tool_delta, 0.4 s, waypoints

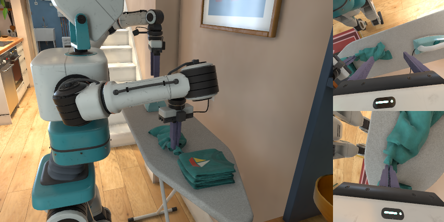R 43 499 863, -1 100 -1, 87 1 49, 3. L -49 284 1130, 0 100 0, -17 0 99, 110. Base. Camera 1434, 1 38 93, 100 -2 0

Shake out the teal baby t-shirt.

R500500500500500500498 L484497520500499524490 B500500500
